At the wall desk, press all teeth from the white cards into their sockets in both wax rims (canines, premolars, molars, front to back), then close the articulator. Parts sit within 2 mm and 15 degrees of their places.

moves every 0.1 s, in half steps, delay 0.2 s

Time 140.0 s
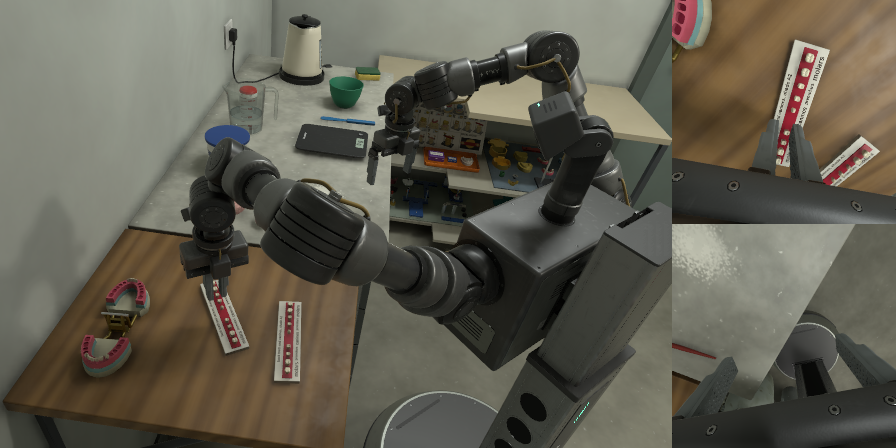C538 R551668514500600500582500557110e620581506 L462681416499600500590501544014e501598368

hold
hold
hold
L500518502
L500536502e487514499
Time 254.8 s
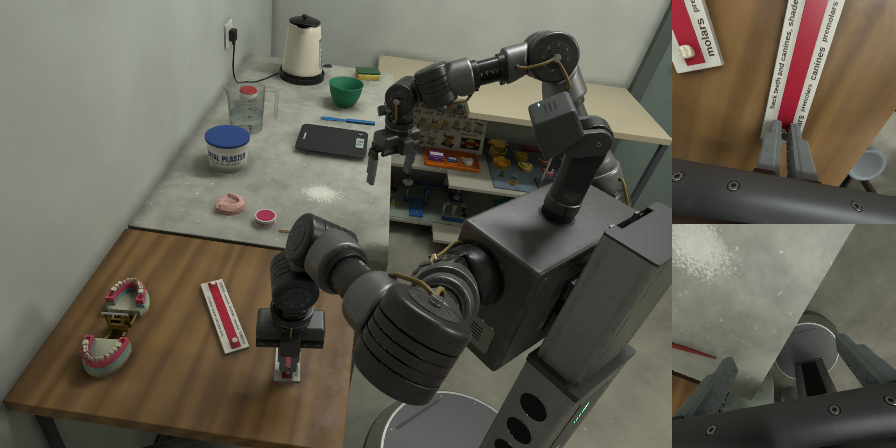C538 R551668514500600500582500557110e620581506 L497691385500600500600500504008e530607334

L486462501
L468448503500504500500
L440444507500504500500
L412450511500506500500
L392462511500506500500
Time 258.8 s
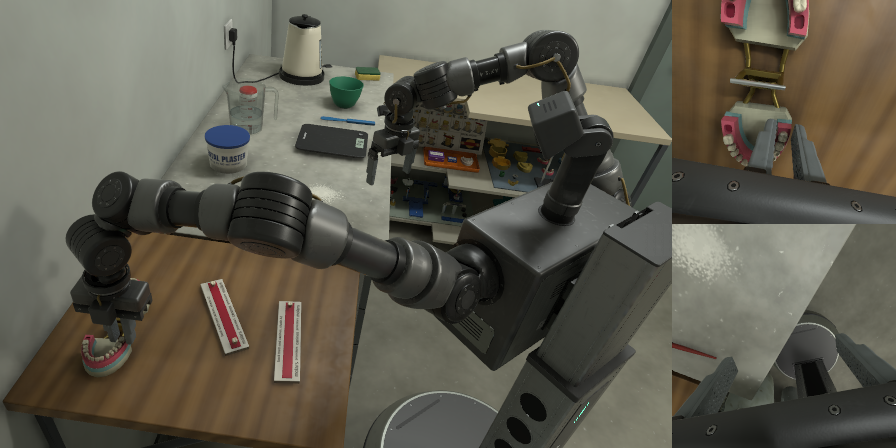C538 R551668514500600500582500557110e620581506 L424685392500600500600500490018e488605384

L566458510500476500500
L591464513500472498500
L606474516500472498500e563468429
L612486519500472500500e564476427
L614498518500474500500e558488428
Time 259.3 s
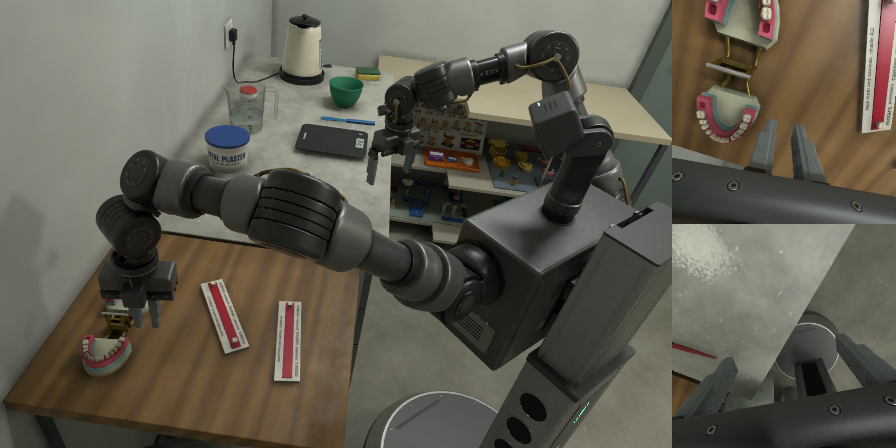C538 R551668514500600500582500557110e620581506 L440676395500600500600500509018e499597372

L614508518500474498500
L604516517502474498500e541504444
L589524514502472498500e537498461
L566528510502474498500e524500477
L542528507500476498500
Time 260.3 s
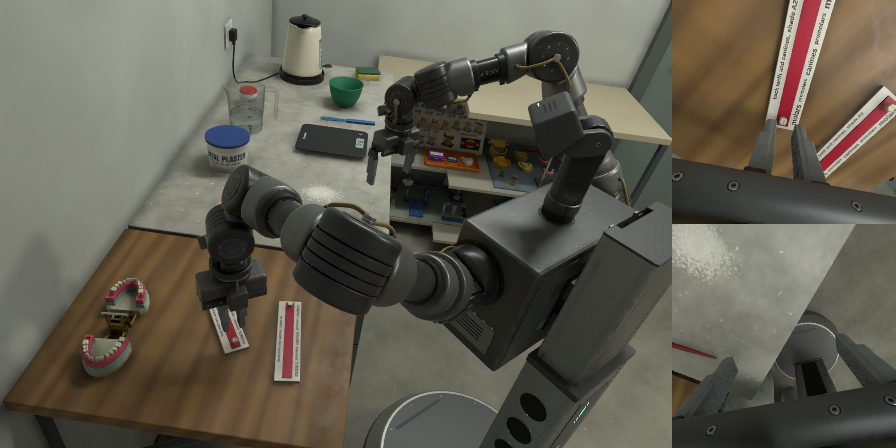C538 R551668514500600500582500557110e620581506 L470683399500600500591500542018e512597355

L500520500
L500540500
L500546500
L500534500
L500522500
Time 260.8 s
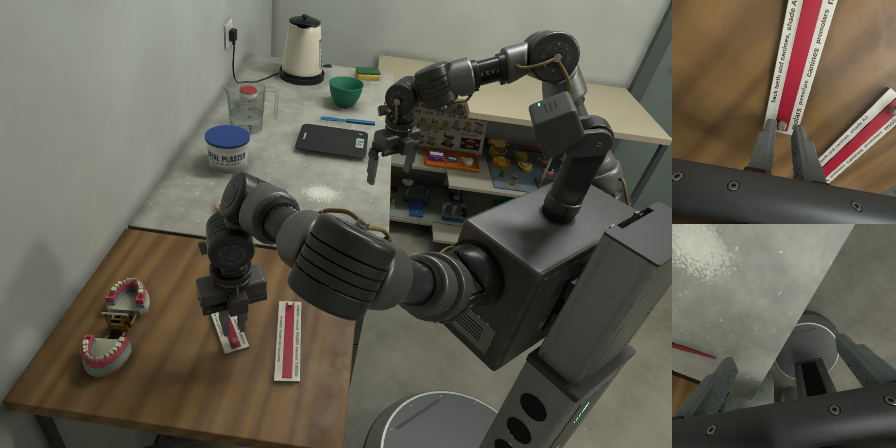C538 R551668514500600500582500557110e620581506 L470689399500600500591500542018e509600354

L502512500
hold
L500502500
hold
L500500502500500500494
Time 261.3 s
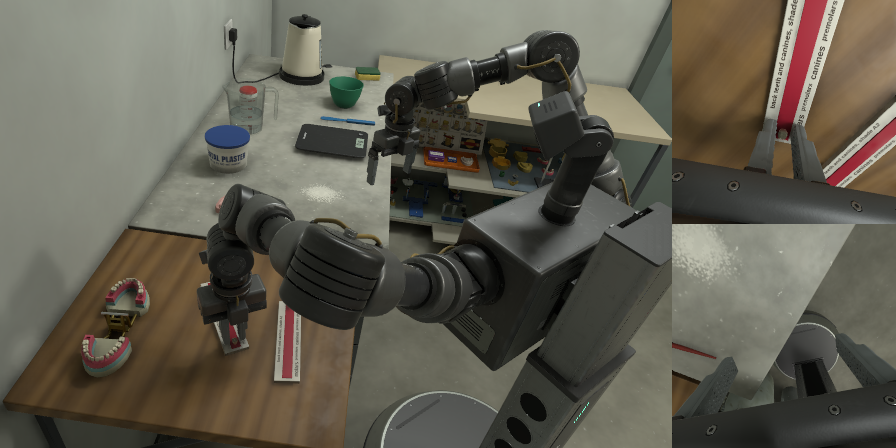C538 R551668514500600500582500557110e620581506 L470692399500600500591500542018e508602353

hold
L500500500500500500494
hold
L500500500500500500496
hold
L502498500500500500497
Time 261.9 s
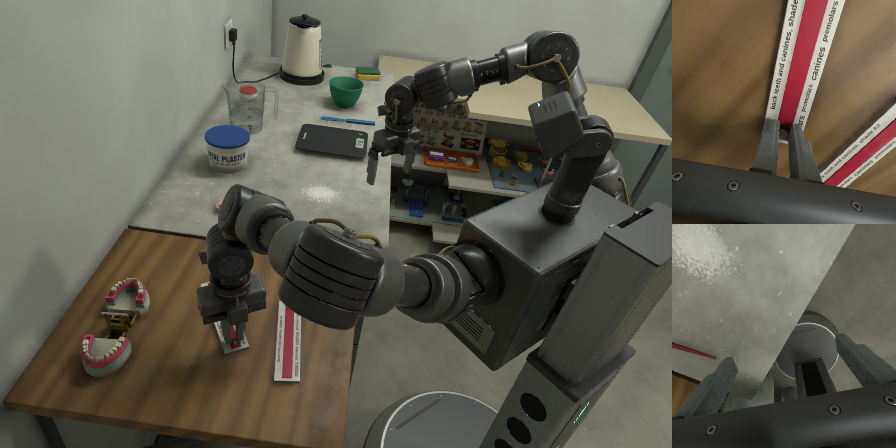C538 R551668514500600500582500557110e620581506 L470692399500600500591500542009e508602354

hold
hold
L500500500
hold
hold
L498484500
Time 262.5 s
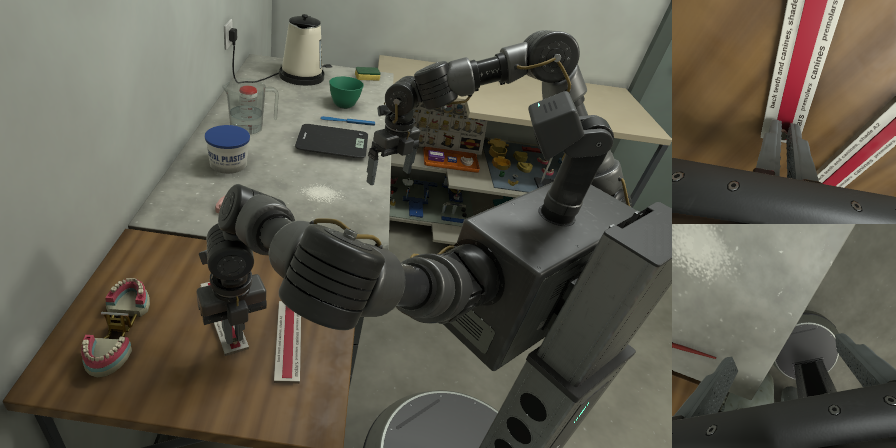C538 R551668514500600500582500557110e620581506 L470692399500600500591500542008e508602353

L494468499500504500500
L477450499500508502500
L458442495500512500500
L427444491500514500500
L403454488500516500500
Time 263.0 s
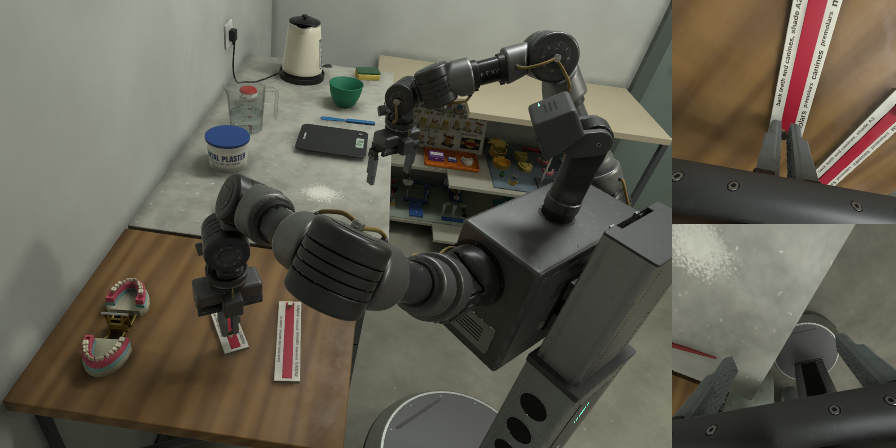C538 R551668514500600500582500557110e620581506 L466683399500600500593500538008e510598356

L387470488500516500500
L383480486500516500500
L378490485500516502500
L378496485500516502500
L378502485498514502500
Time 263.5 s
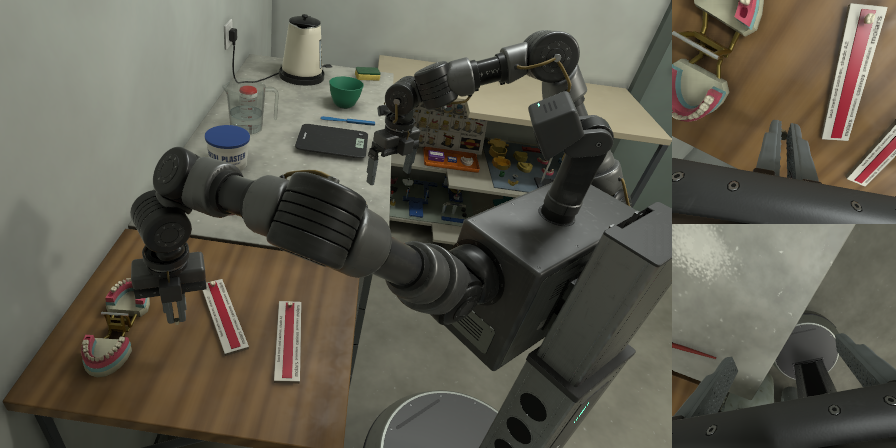C538 R551668514500600500582500557110e620581506 L438676396501600500597499524008e500595374

L382504484498514502500
L393506486498516502500
L410506489500516502500
L435504492500514500500
L458502493500510500500
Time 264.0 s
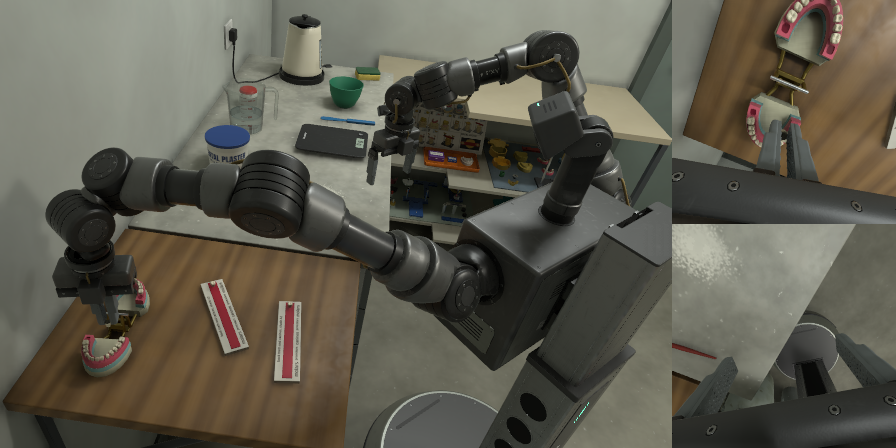C538 R551668514500600500582500557110e620581506 L412677393500600500599500511008e484607398

L478500494
L491500498500502502500
hold
hold
hold
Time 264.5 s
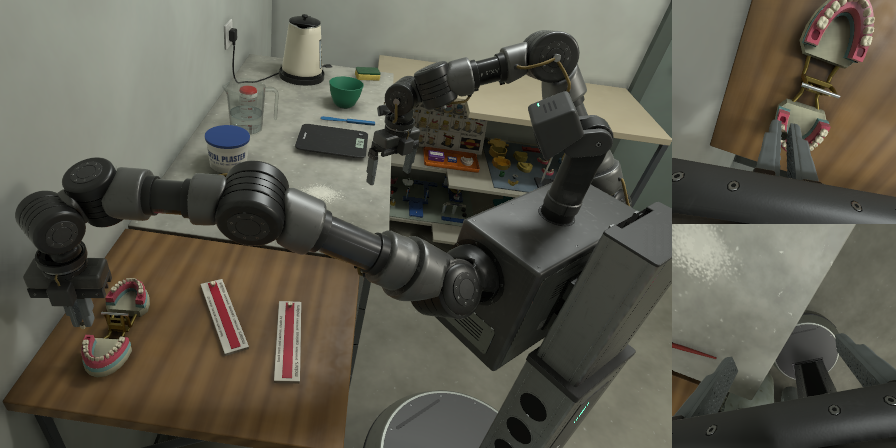C538 R551668514500600500582500557110e620581506 L408677392500600500600500507008e480614402

L500518500
L500534500
L500540500
L500532500
L500522500
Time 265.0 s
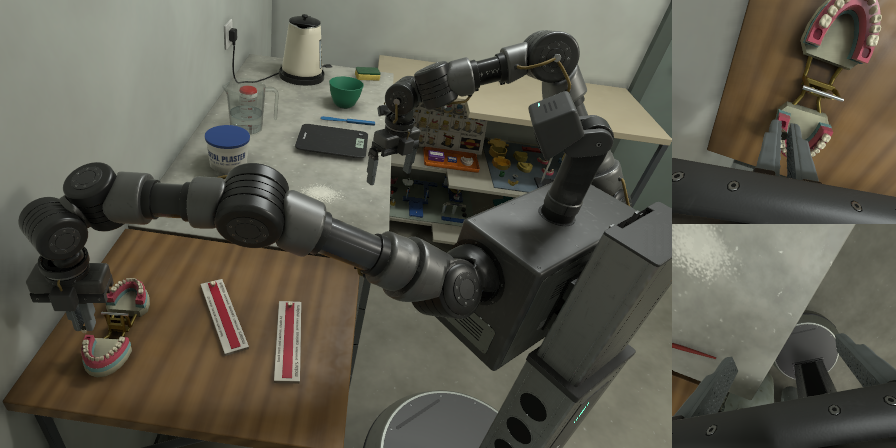C538 R551668514500600500582500557110e620581506 L408683392500600500600500507008e479615401

L502514502
L502510500
L502510500
L500508500
L500506500
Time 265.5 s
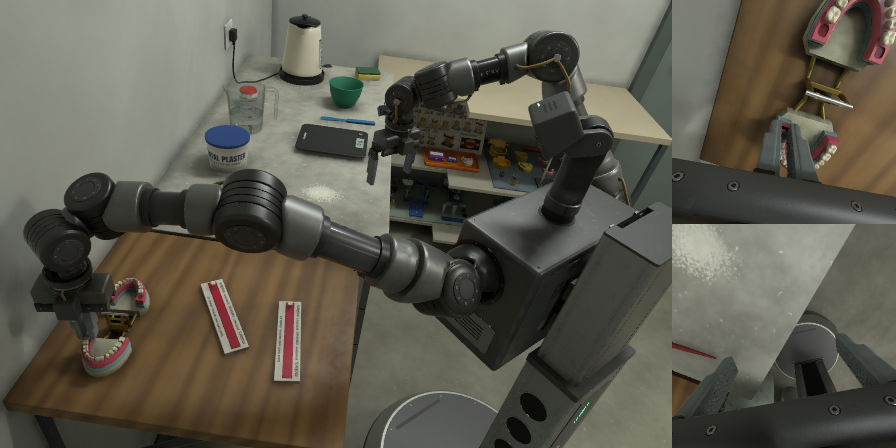C538 R551668514500600500582500557110e620581506 L408686392500600500600500507008e479616399

hold
hold
L500506500500500500510
hold
hold
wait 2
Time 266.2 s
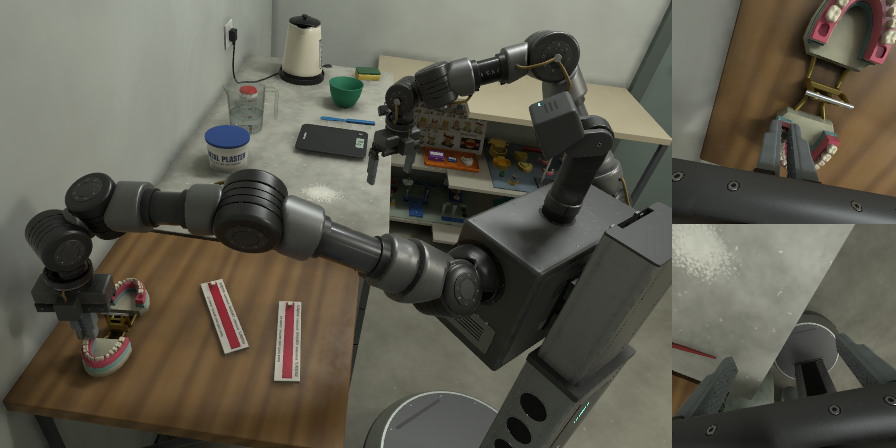C538 R551668514500600500582500557110e620581506 L408686392500600500600500507018e479616399

hold
L504490501
L507480505500498500500
L517466515500494500500
L535458529500490500500
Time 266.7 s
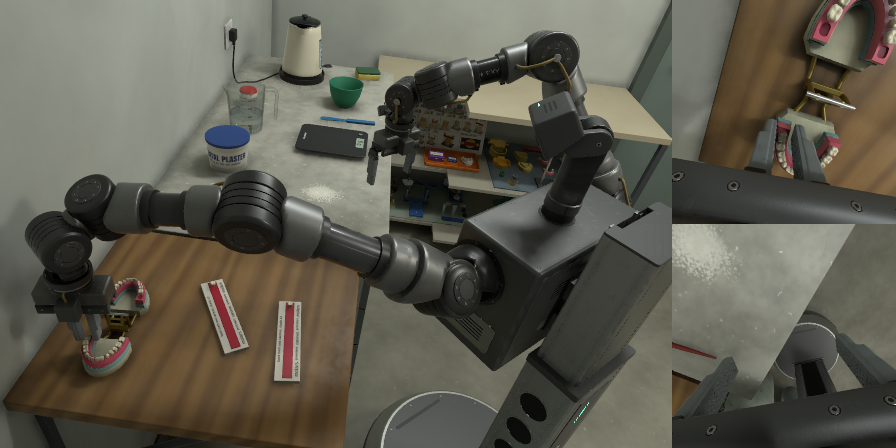C538 R551668514500600500582500557110e620581506 L409686392500600500600500507018e479615399

L555458547500486500500
L575464564500484500500
L585474574500484500500
L590484575500486498500e544448458
L590492577500486498500e539462461
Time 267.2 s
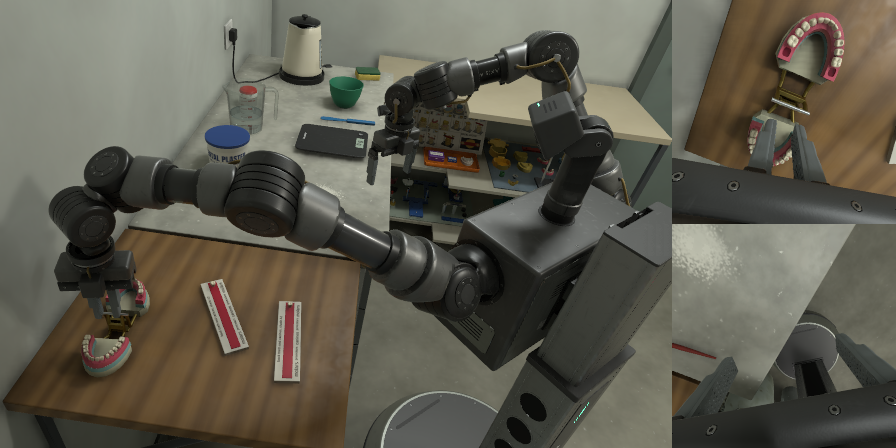C538 R551668514500600500582500557110e620581506 L422677404499600500598501519018e488602394

L590498577500484498500e529474465
L591504579502484500500e520488469
L590512577502484500500
L583518570502484498500
L570522561502484498500
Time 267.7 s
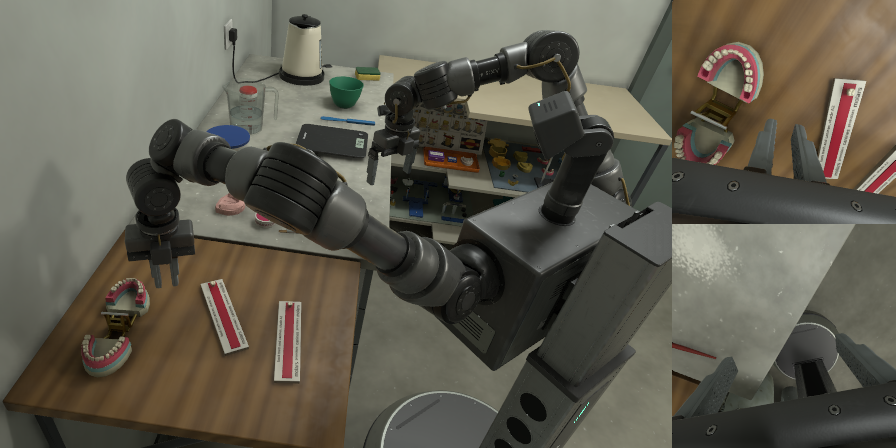C538 R551668514500600500582500557110e620581506 L441676421499600500596501530018e495596385

L553526546500486498500
L533528530500488498500
L517522515502490498500
L508512507
hold
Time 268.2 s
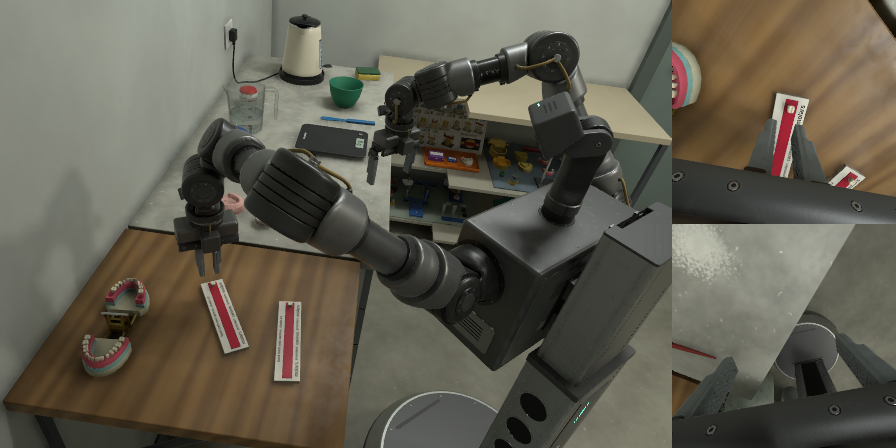C538 R551668514500600500582500557110e620581506 L455682432500600500591500541018e494598384

hold
hold
L500520500
L500538500
L500544498
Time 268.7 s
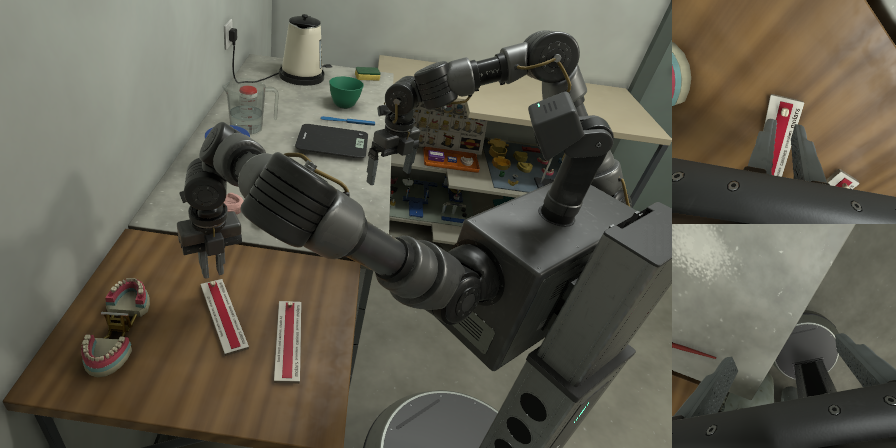C538 R551668514500600500582500557110e620581506 L455683433500600500591500542018e493599384

L500534500
L502522500
L502514500
hold
hold
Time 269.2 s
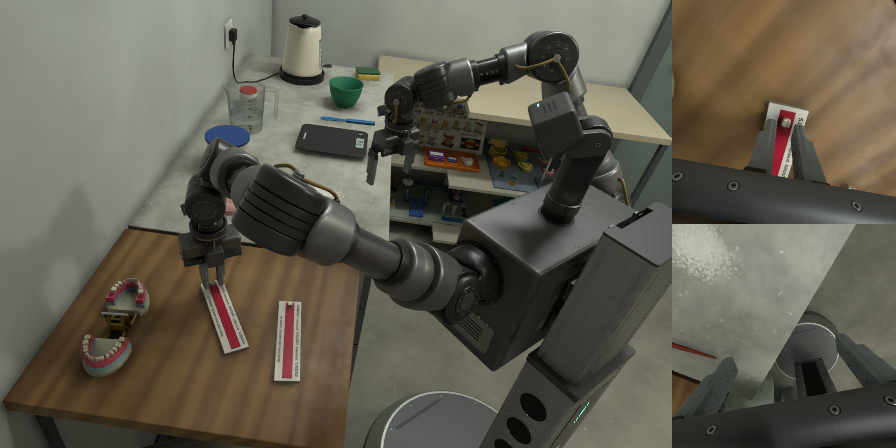C538 R551668514500600500582500557110e620581506 L455691432500600500591500542018e490603383

hold
L500500502500502500494
hold
L502498500500500500494
L502498500500500500495
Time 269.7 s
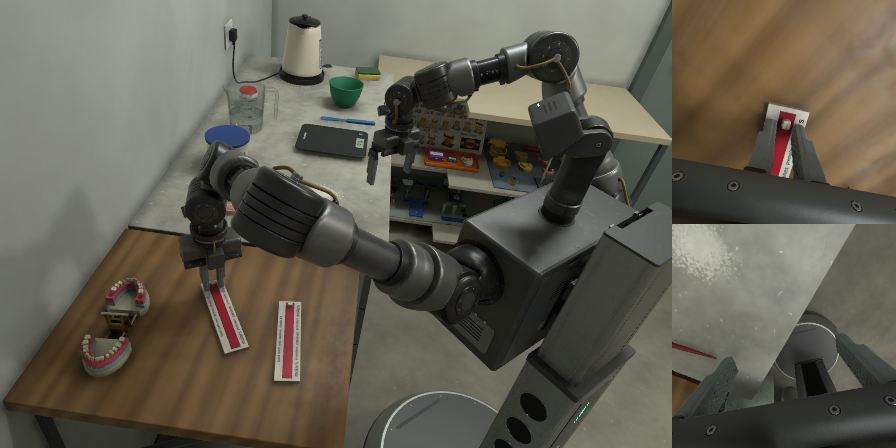C538 R551668514500600500582500557110e620581506 L455692432500600500591500541014e490603383

L500500500500500500496
L500500500
L500500500500500500496
hold
L500500500500500500497
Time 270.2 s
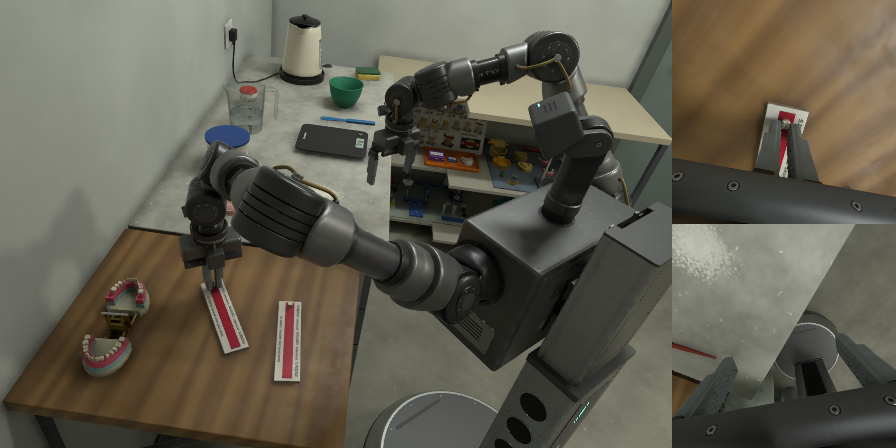C538 R551668514500600500582500557110e620581506 L455692432500600500591500541008e490603383

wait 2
L500486500500502500500
L498468498500506500500
L486446493500512502500
L472436485498518500500
L447436471498520500500
L422448460500522500500
